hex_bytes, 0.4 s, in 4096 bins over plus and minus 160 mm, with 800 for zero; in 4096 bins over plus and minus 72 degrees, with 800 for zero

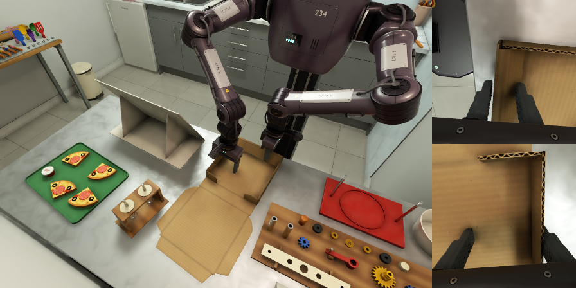R 44 734 566, -2 100 1, -83 -2 56, 79. L 223 716 609, 0 100 0, -54 0 -84, 30. Base. Camera 750, 0 73 68, 100 0 0

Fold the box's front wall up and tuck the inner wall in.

8008008008008008004A88027DD8747FE8017FAD9F800800800
